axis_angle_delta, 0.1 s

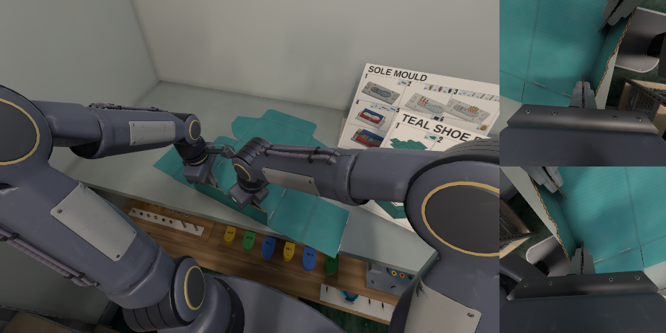R 348 161 82, 16 12 -98, 92 -38 10, 2. L 362 285 81, 13 -15 -98, -98 -16 -10, 2. Base. Head 23 50. Camera 43 31 630, 59 25 -77, 39 -92 0

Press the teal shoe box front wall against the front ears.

right position: 0.0 -0.1 -0.1; rotation: -0.23 0.96 0.14 0.1; gripper: 0.0
left position: 0.1 0.0 0.0; rotation: -0.76 0.60 -0.23 0.1; gripper: 0.0
base: 0.0 0.0 0.0
head: -0.1 -0.1
